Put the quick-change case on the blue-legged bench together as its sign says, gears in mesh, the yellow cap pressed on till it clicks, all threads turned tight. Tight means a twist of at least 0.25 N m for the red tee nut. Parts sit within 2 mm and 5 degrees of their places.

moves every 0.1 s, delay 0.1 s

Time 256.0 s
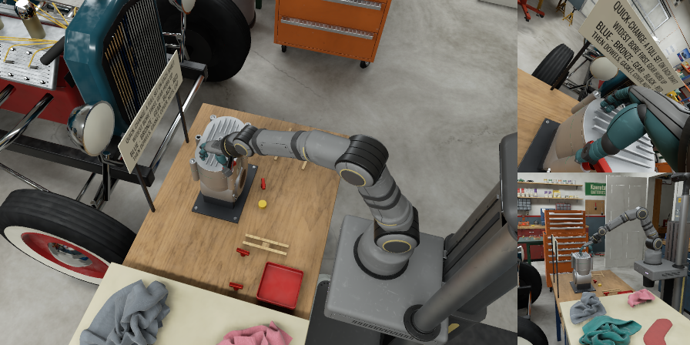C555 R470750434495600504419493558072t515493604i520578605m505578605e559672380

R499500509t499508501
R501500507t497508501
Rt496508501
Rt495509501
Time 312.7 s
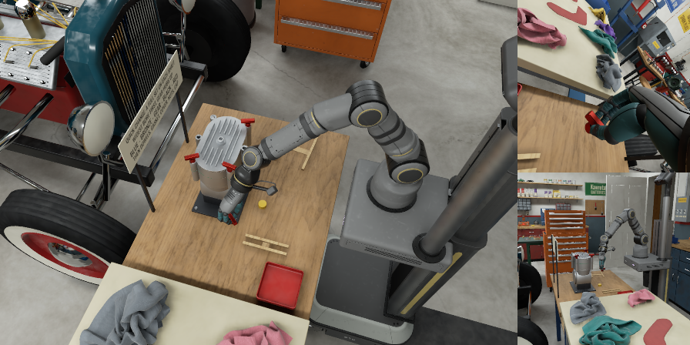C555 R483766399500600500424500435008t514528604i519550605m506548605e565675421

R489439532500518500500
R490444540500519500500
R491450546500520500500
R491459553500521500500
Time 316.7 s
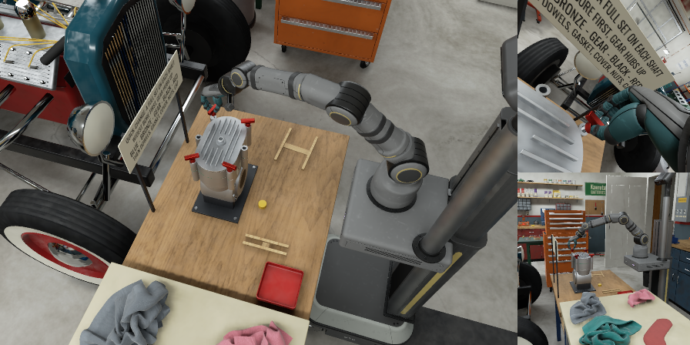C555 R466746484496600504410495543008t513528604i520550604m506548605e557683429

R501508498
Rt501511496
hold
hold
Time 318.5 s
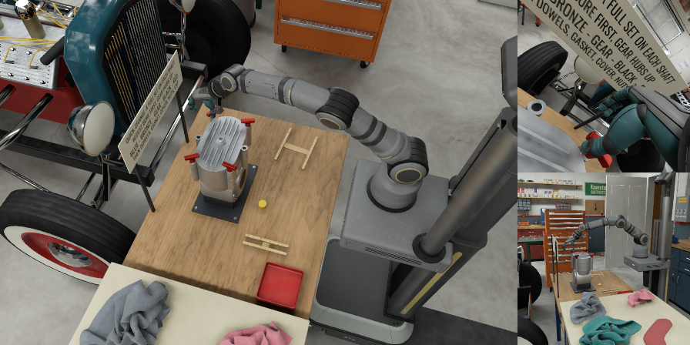C555 R457749483494600503410493543056t513503604i520571606m506571605e552690431

R489502513
R494502516
R502501518t498503501
R508500517t496504501
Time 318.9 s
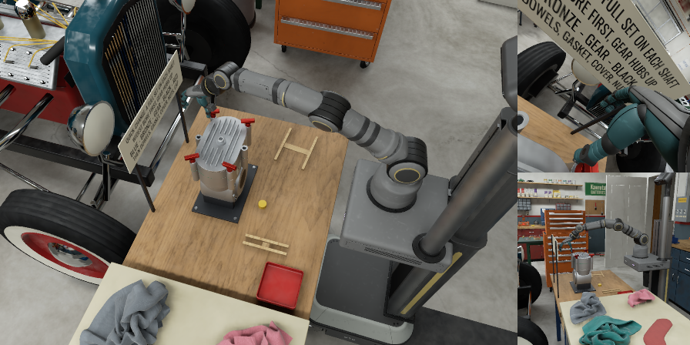C555 R452750486494600503410493543074t517492603i520578605m506579605e548697435

R515500513500500500500t494505501
R519501509t492505501
R522501503t490503500
R522501497t490499499
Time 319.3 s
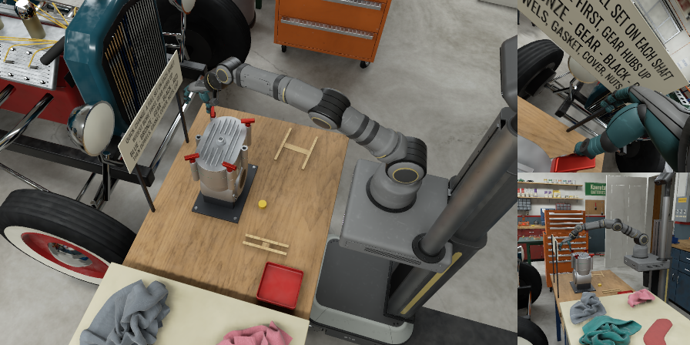C555 R454750491494600502410493544065t518501605i520578605m506579605e549696437

R519500489
R514500484t497495499
R508500481t500495499
R503500480t502495500
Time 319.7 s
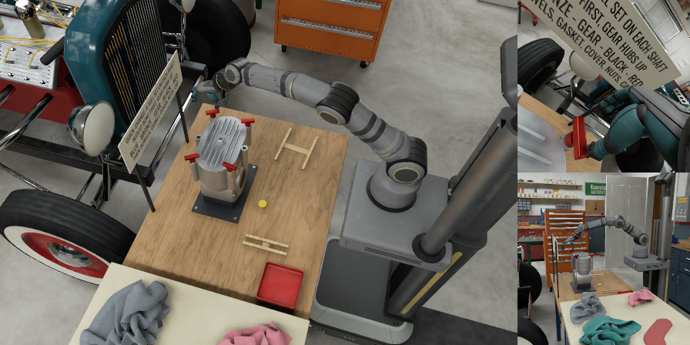C555 R460750490493600502410493543064t507502604i520578605m506579605e553690435

R497500481t504495500
R492500483t505496500
R487500488t507498500
R484500493t507500500
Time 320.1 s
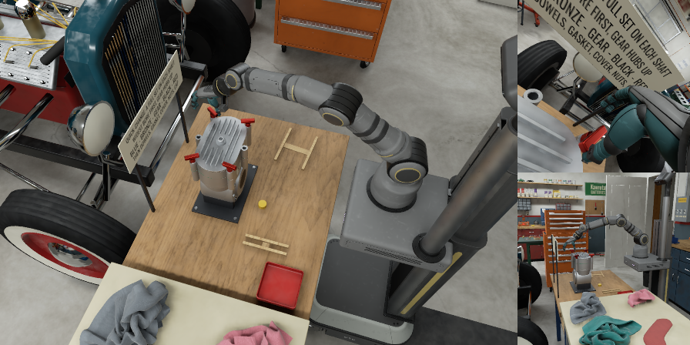C555 R460750485494600502410493543069t507497604i520578605m506579605e554688432

R483500499t507502501
R485500505t506503501
R489500510t504504501
R494500514t502506501
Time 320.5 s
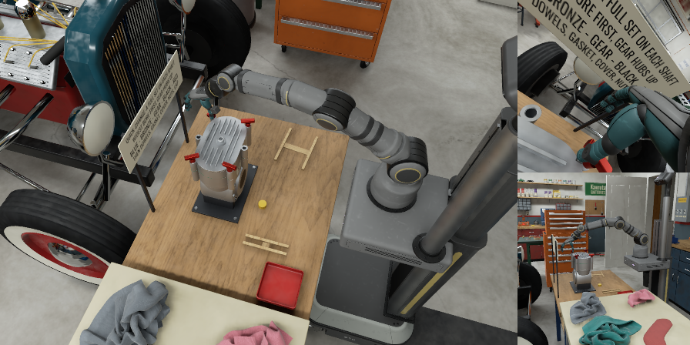C555 R454750484494600502410494543072t515494604i520578605m506579605e549695434

R500500516t500507501
R506500516t498507501
R512500514t496507501
R516500511t494505501
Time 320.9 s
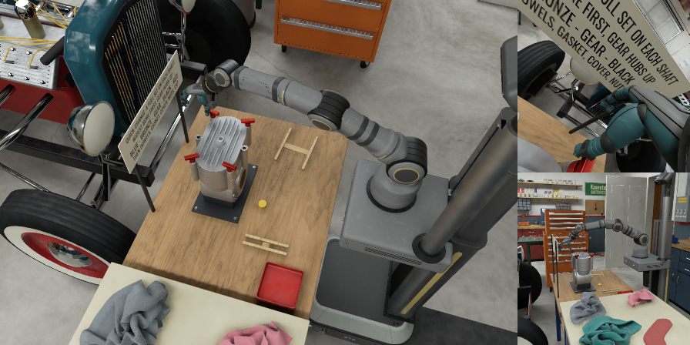C555 R452750489494600502410493543068t519498604i520578605m506579605e548697437

R519501505t492502500
R520501499t492499500
R519501492t493496499
R517501486t495494499
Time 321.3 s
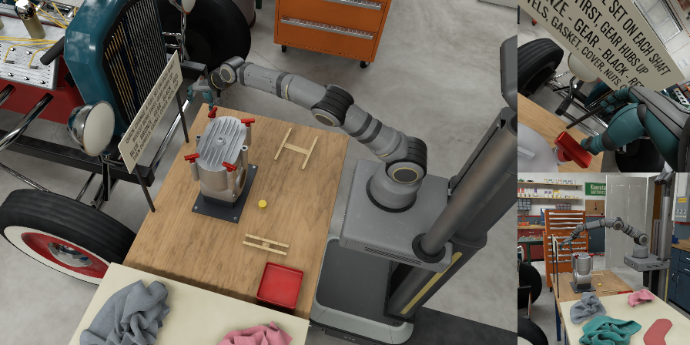C555 R457750492494600502410493543060t514506605i520578605m506579605e551693437

R511501482t498492499
R506501480t500492499
R498500480t503492499
R493500482t504494499
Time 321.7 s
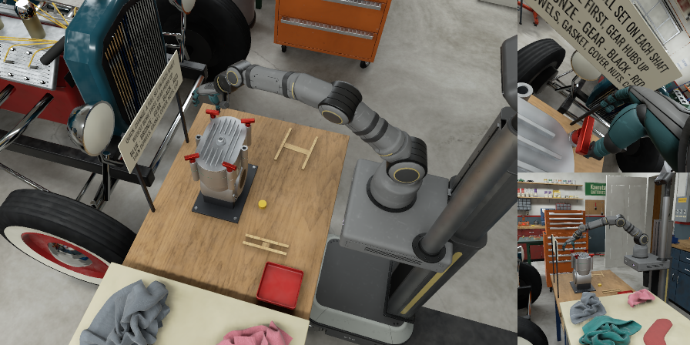C555 R461750487494600503410493543065t507501604i520578605m506579605e554688433

R488500486t506496499
R485500491t507498500
R484500497t507500501
R484500503t506502501
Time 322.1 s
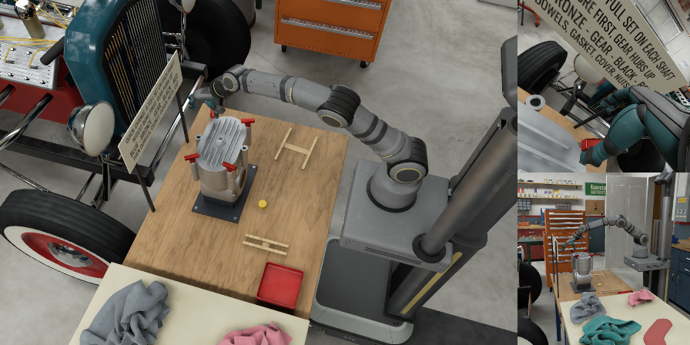C555 R458750484494600503410493543071t509495603i520578605m506579605e552690432

R487500509t505504501
R492500513t503506501
R499500515t500507501
R505501516t498507501
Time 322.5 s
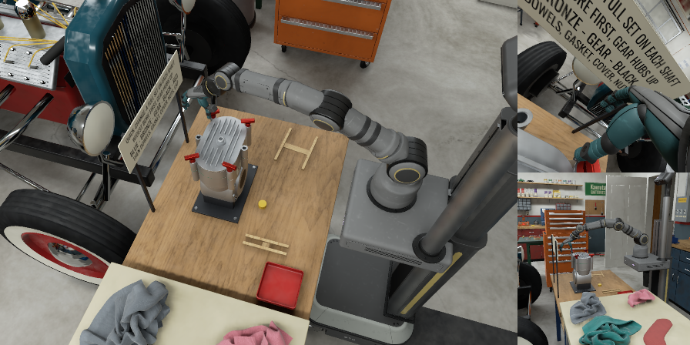C555 R452750486494600502410494543072t517494604i520578605m506579605e549696435

R511500514t496507501
R515501512t494506501
R519500506t493503500e504493502
R520501501t492500500
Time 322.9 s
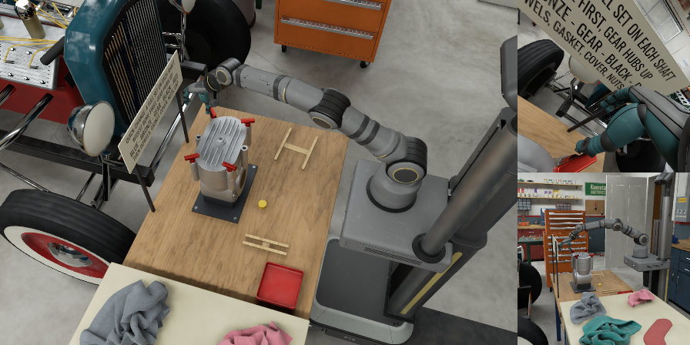C555 R454750491494600502410493543062t518504605i520578605m506579605e550695438

R520501494t493497499
R517501488t495494499
R512500483t497492499
R507500480t499492499
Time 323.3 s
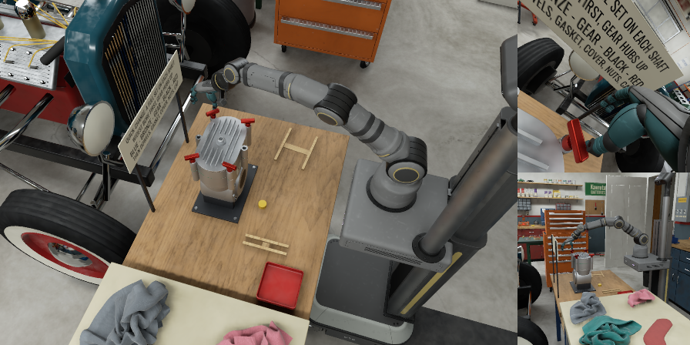C555 R459750491494600503410493543060t510506605i520578605m506579605e552691435

R500500480t502492499
R495501481t504494499
R489500485t505495500
R485500489t506498500
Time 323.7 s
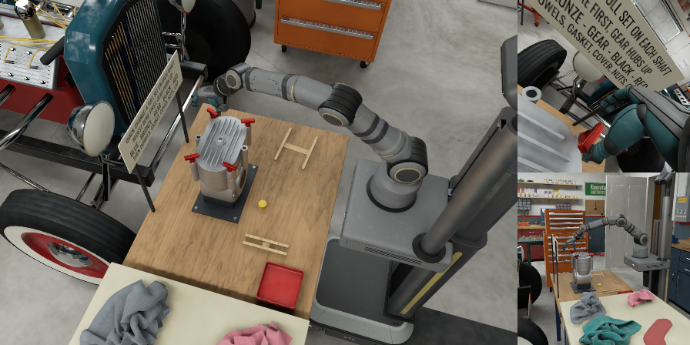C555 R460750486494600503410493543068t507498604i520578605m506579605e553688432

R484500496t507500501
R484500502t507503501
R487500508t506504501
R491500512t504506501
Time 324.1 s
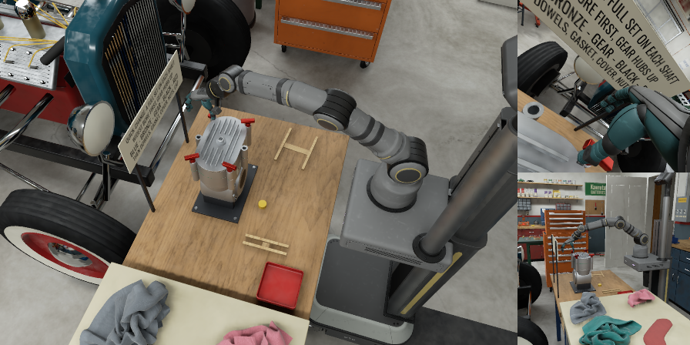C555 R455750484494600502410494543073t512493603i520578605m506579605e550692432

R497501515t501507501
R502501515t499507501
R504500511t497507501
R505500506t495506501
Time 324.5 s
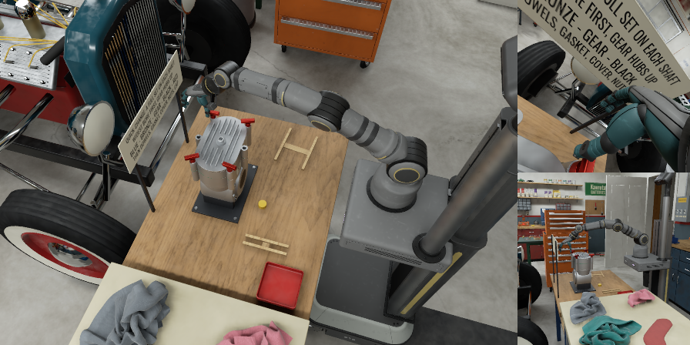C555 R452750489494600502410493543068t519498604i520578605m506579605e548698437

Rt493504500
Rt492502500
R503500499t493500500
Rt493498500
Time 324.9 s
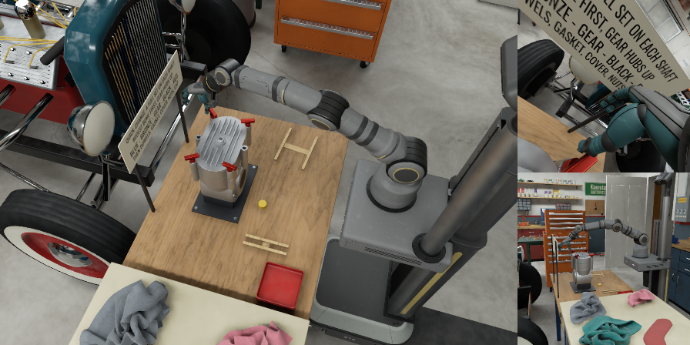C555 R453750490494600502410493543063t516503605i520578605m506579605e548698437

Rt494497499
Rt495496499
Rt496496499
R507500502t497495499
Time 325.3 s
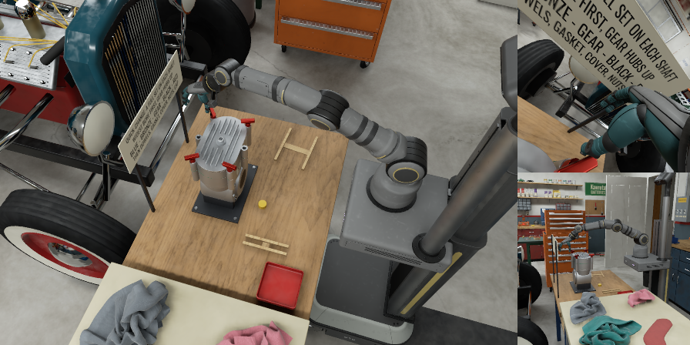C555 R452750490494600502410493543064t511502605i520578605m506579605e548698437

R512500505
R517500505t498495499
R520500502t498495499
R520500495t499494499
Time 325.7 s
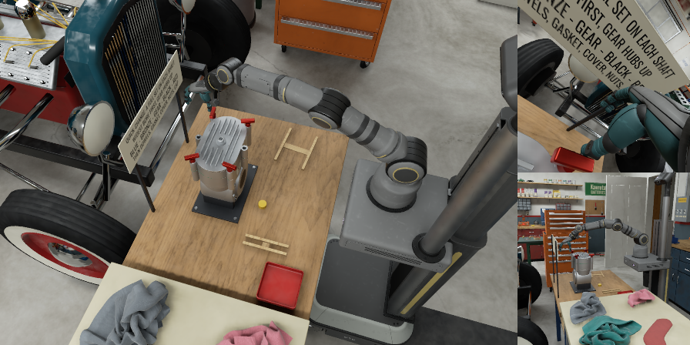C555 R455750492494600503410493543065t511501605i520578605m506579605e549696437

R518500489
R514500484t501494499
R509500482t502495499
R503500480t503496499
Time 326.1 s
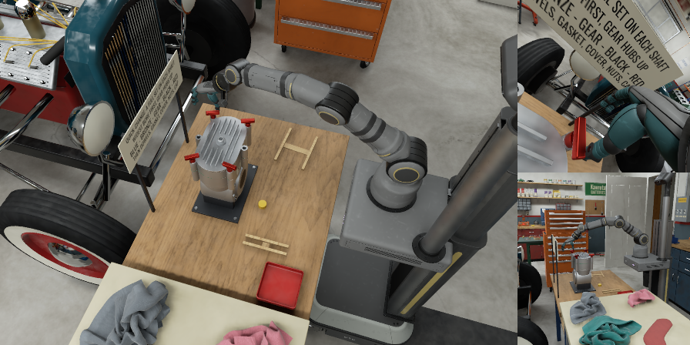C555 R460750490494600503410493543067t509499604i520578605m506579605e553690435

R497500481t504498500
R491500484t505499500
R487500488t506500501
R485500493t506502501
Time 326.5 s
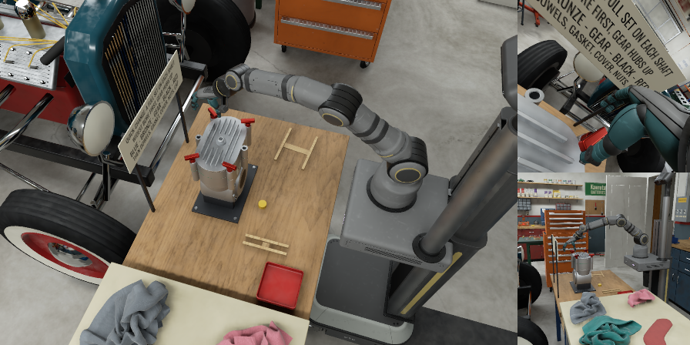C555 R460750485494600502410493543071t509495603i520578605m506579605e553688432

R484500499t506503501
R486500505t504505501
R489500509t503507501
R494500510t501507501
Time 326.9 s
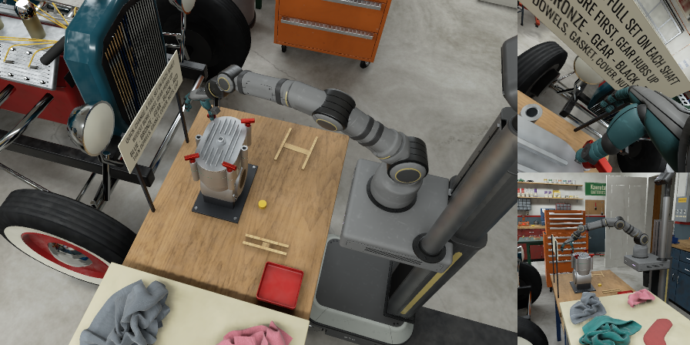C555 R454750484494600502410494543072t515494604i520578605m506579605e550693433

R498500510t499508501
R501500509
R503500508t496508501
R503500506t494508501
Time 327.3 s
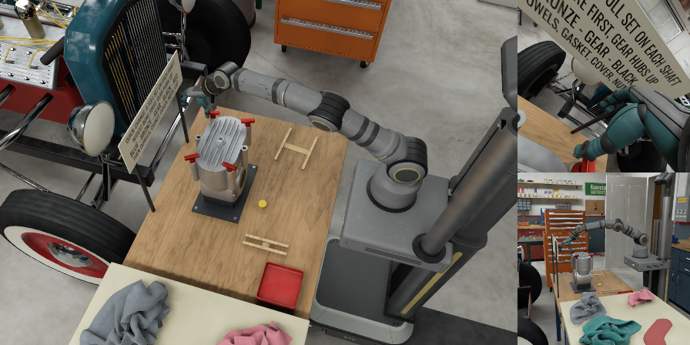C555 R452750487494600502410494543070t519496604i520578605m506579605e548698436

Rt491509501
R503500503t489509501
Rt488509501
Rt487509501
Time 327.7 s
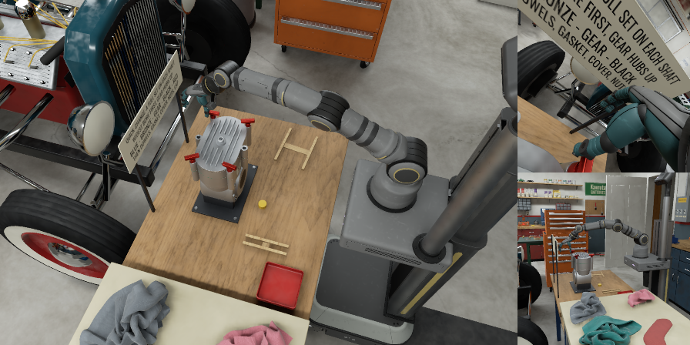C555 R452750488494600502410493544069t520497604i520578605m506579605e548698436

Rt486509500
Rt486510500
Rt485510499
Rt485509499
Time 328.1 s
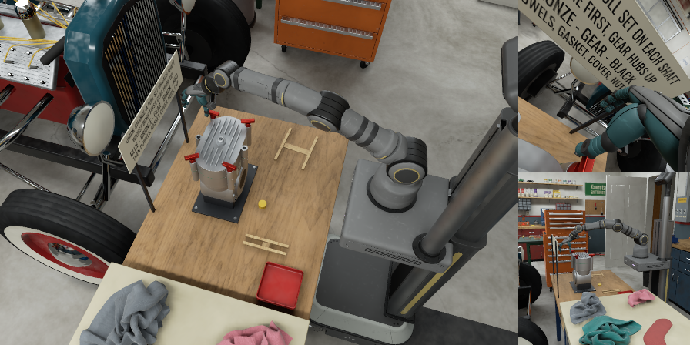C555 R452750488494600502410493544067t518499605i520578605m506579605e548698436

Rt484509499
Rt484508499
hold
Rt484507499
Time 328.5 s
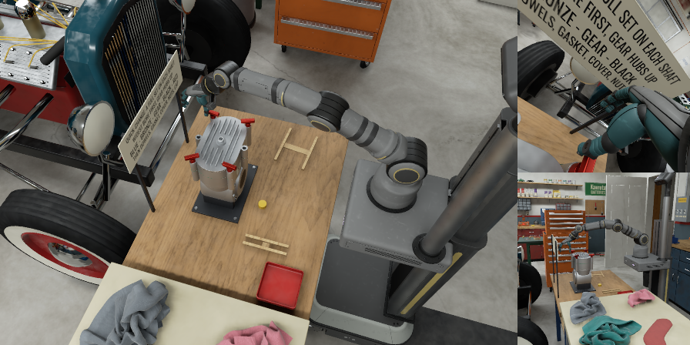C555 R452750488494600502410493544066t515500605i520578605m506579605e548698436

hold
R504500500t483507498
R504499493
R504495488t483506498
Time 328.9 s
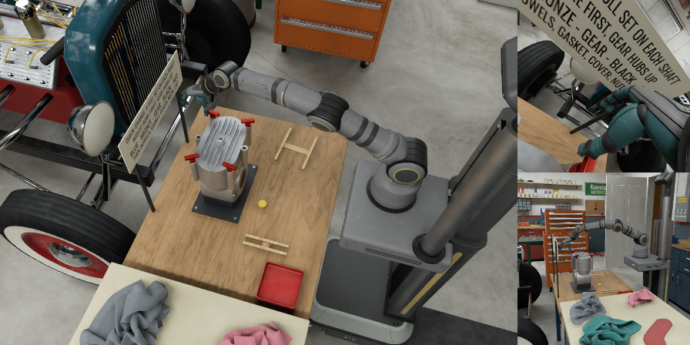C555 R452750488494600502411493544065t514501605i520578605m506579605e548698436

R506488486t487506498
R508479488501498500500t500505500i500494500m500494500
R510471491500496500500t506503500i500490500m500490500
R516471493499492499500t508503501i500495500m500494500
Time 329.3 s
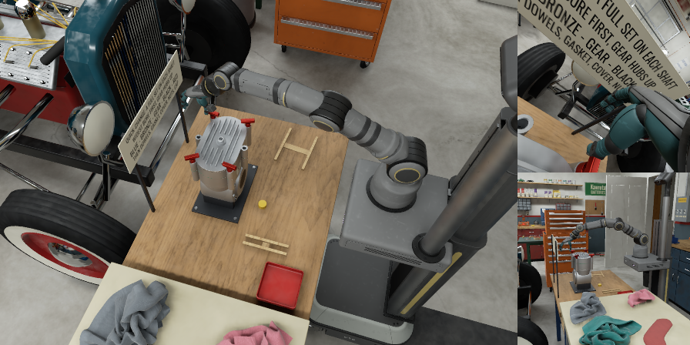C555 R453747484493600502410493544058t504507604i520578605m506578605e549694433

R524476492498487499500i500495500m500495500
R536483490498483498500i500499500m500499500e523474506
R546488487498479498500t501506500i500496500m500497500e530470506
R553492484497477498500t501500500i500499500m500499500e534470506
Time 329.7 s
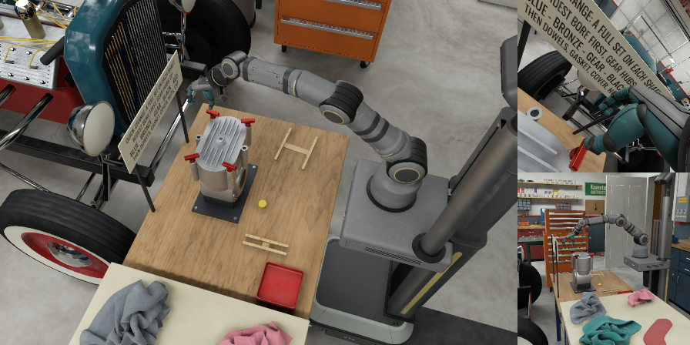C555 R459739482494600500406495532048t512510605i520570605m506570605e556686434

R557495482497476498500t501505499i500497500m500496499
R559497480496476498500t500498500i500499500m500499500
R561500479496476498500
R563505477496476497500i500501500
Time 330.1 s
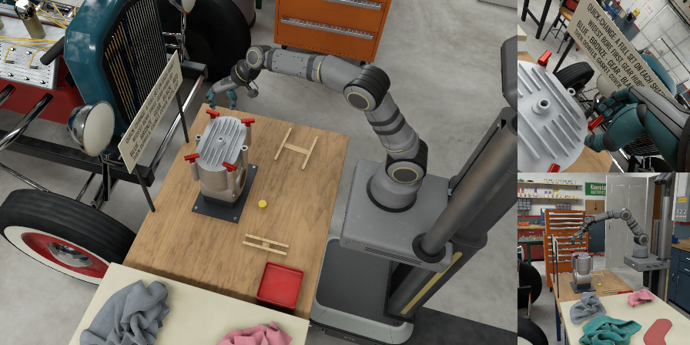C555 R477737477497600496400497506042t513513604i520568605m506567605e569674434

R563511474497477497500
R561519471497478497500
R556527468497478498500
R548537467496479498500
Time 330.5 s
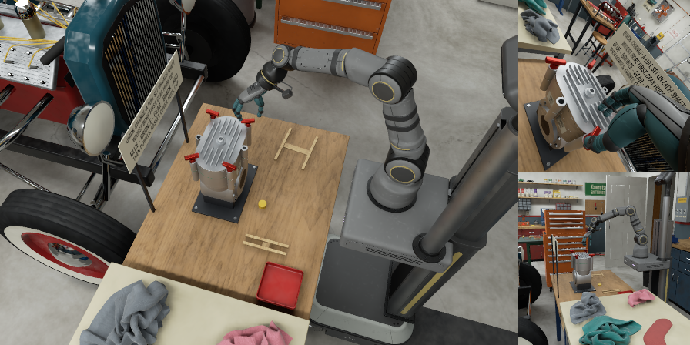C555 R500741468501600492403499477045t513511605i520568605m506568605e584667433

R538547466497480498500
R527555467497482497500
R516560468497483497500
R507563471498485498500
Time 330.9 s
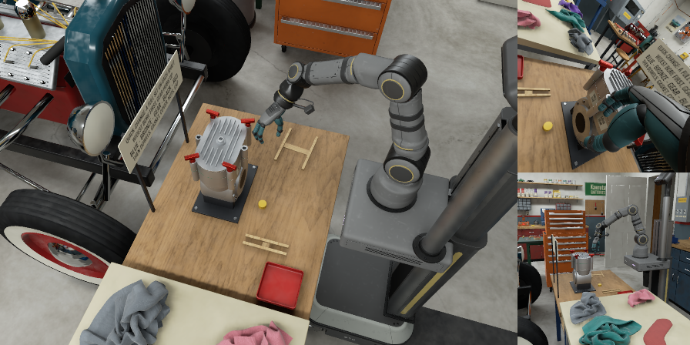C555 R512754459505599490410500457045t513511605i520568605m506568605e585667433

R500564473498486499500
R495565474498487499500
R492565476498488499500
R489566477499490499500e454540520
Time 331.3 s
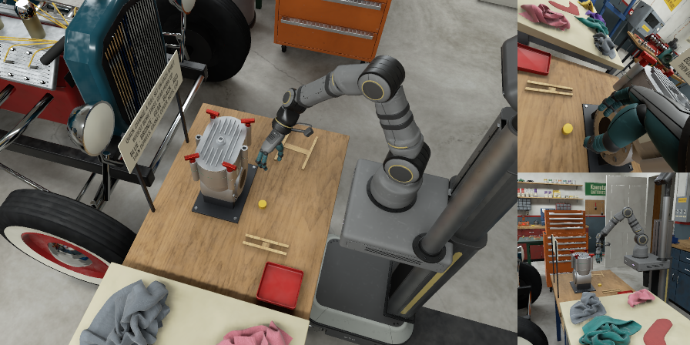C555 R513775450509599488418500442045t513511605i520568605m506568605e574673439

R488566479499491500500e456544518
R488563481499493500500
R490558485500494500500
R492547488500496500500
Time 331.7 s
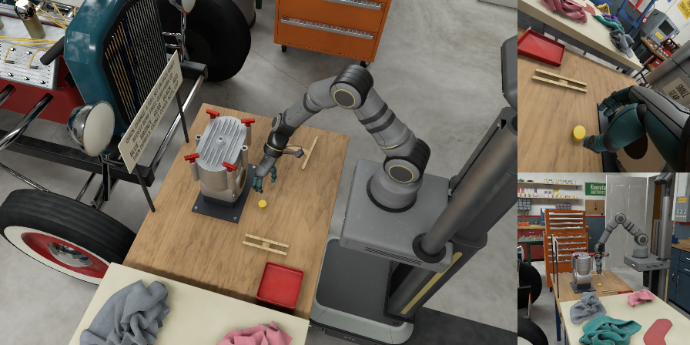C555 R509800442512598487426500433045t513511605i520568605m506568605e557690445

R495535492500497500500
R497522495
hold
hold
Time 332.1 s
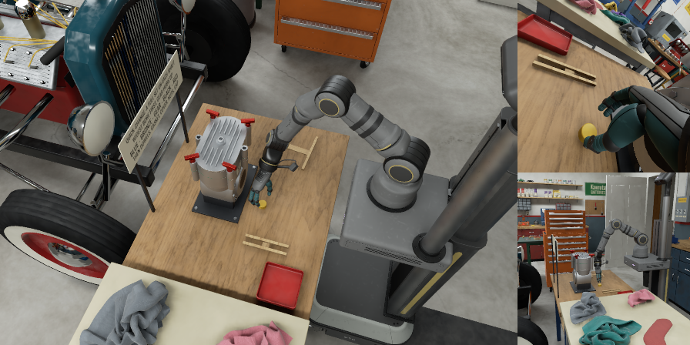C555 R507811440512598487428500430045t513511605i520568605m506568605e553696447

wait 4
R500500499
hold
hold
hold
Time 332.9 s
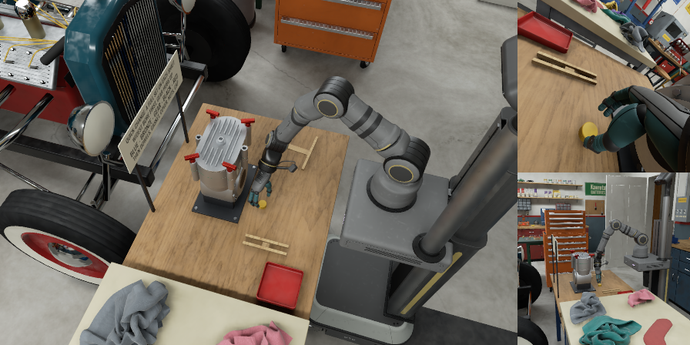C555 R506812440512598487428500430045t513511605i520568605m506568605e553697448

R501504499
R501509499
R501515499
R501518499
R501517499
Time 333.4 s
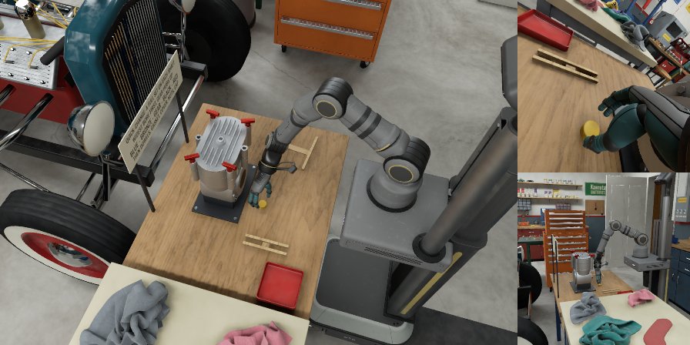C555 R506815440512598487429500430045t513511605i520568605m506568605e551700449

R501515499t500503500i500497500m500497500
R501510499t500505500i500495500m500495500
R501506499i500495500m500495500
Rt500505500i500495500m500495500
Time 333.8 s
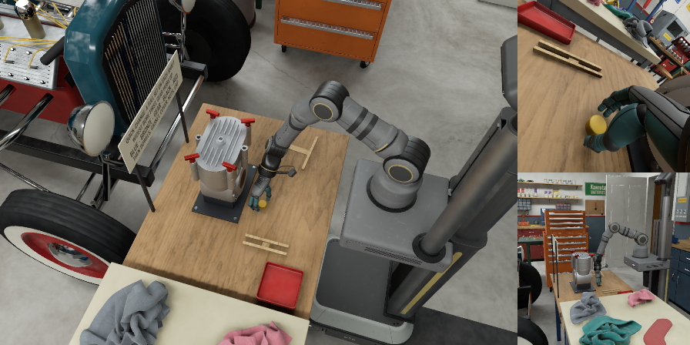C555 R506819440512598487428500430039t513513605i520565605m506565605e550704450

Rt500505500i500495500m500495500
Ri500495500m500495500
Rt500505500i500495500m500495500
Rt500505500i500494500m500495500
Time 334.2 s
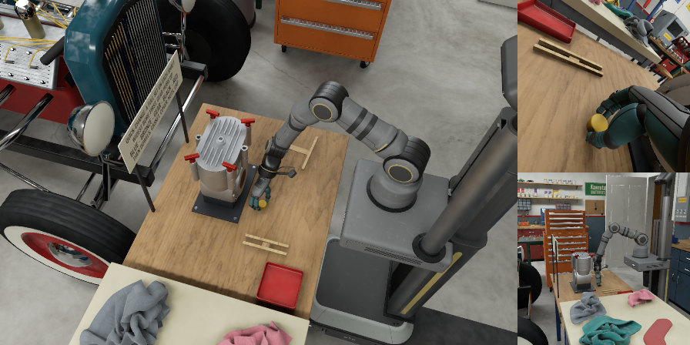C555 R506820440512598487428500430028t513518605i520559605m506559605e550704450

Rt500503500i500494500m500497500
Rt500504499i500498499m500498499
R501499499t501513497i499496499m500495498
R501493499t502521493i498493497m499492496
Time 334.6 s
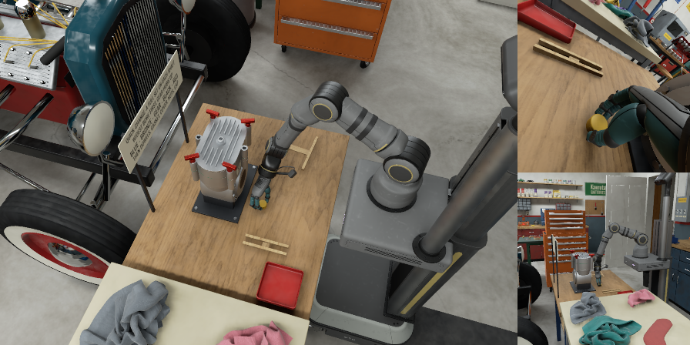C555 R506820440512598487428500430025t513519605i520556606m506557606e550704450

R501485499t502522493i498490497m499490496
R501471498t502521493i499489497m499489496
R502457498t501520494
R503444498500502500500
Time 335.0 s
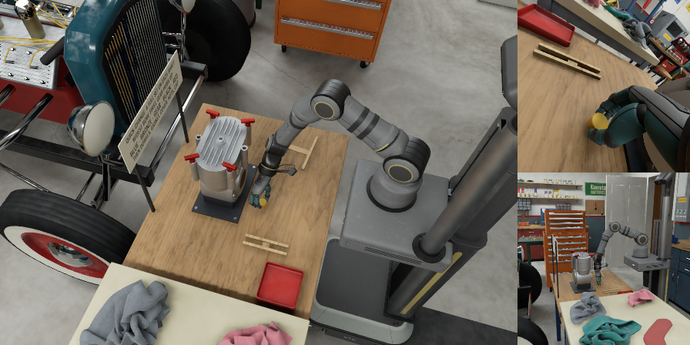C555 R506815440512598487428500430022t513522604i520557605m505557605e552700449

R505436498500503500500i498489497
R506432498500503500500e527457477
R507431498500503500500
R506431498500503500500
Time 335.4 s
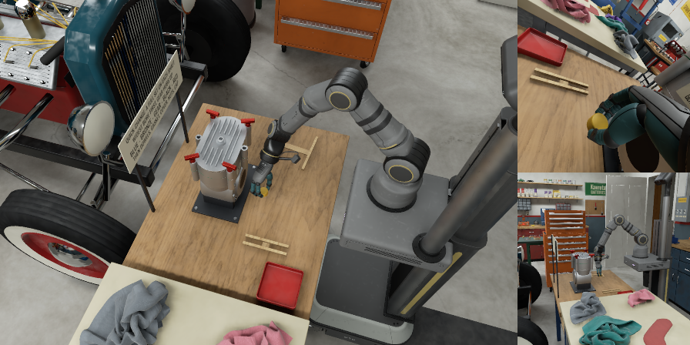C555 R507795440511599487427500432022t513522604i520556605m505556605e560685443

R505431500500503500500
R502431503500503499500
R498431505500503499500
R490433509500504499500
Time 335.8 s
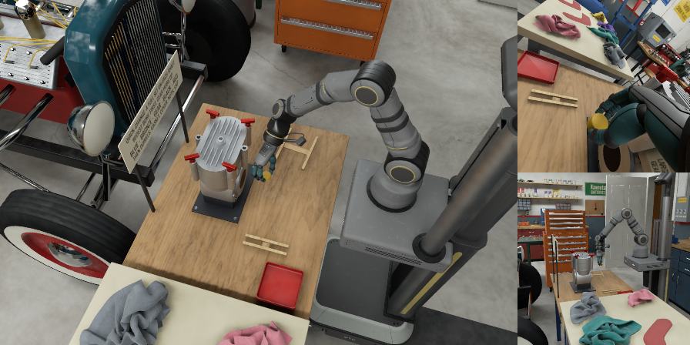C555 R509772440511599487424500435022t513522604i520556605m505556605e573673435

R482437512500504500500
R469446517500504500500
R458456521500503500500
R447470524499503500500
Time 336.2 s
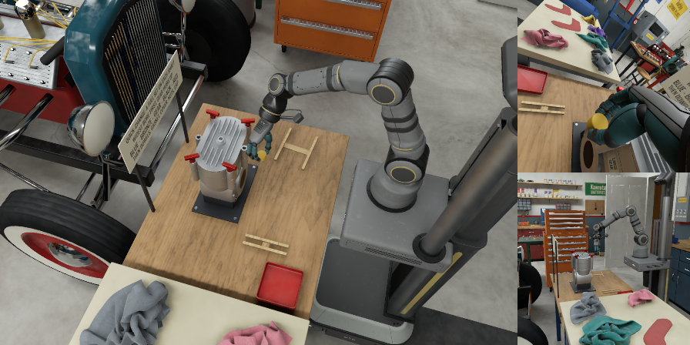C555 R503750445511599487421500438022t513522604i520556605m505556605e579669432

R442483524500504500500
R443495522500504501500
R449503518500504501500t500520494
R461509513
